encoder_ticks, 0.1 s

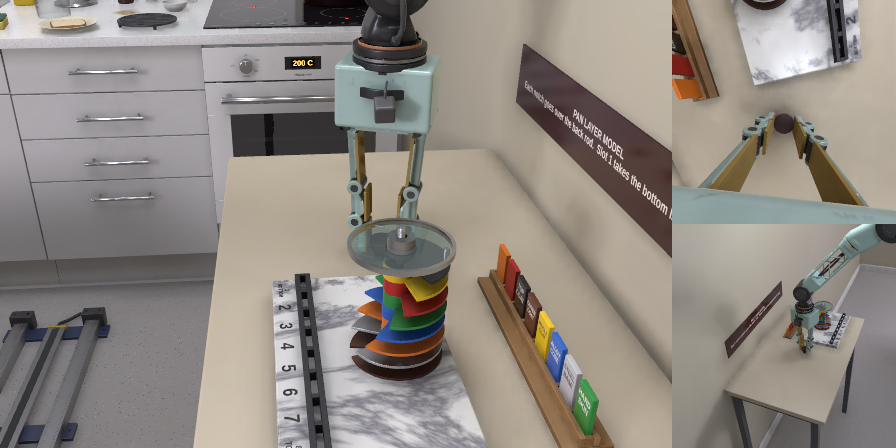R joints -3 47 93 0 40 -69, 874 48 917, 0 0 -100, -96 30 0, 35. Torso joints 145. Base. Camera 779 -788 1377, 3 88 -47, 100 -4 0
2011,2583,3101,2046,2509,1258,35,145,0,0,2048

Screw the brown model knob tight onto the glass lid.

2011,2578,3100,2047,2513,1258,25,145,0,0,2048
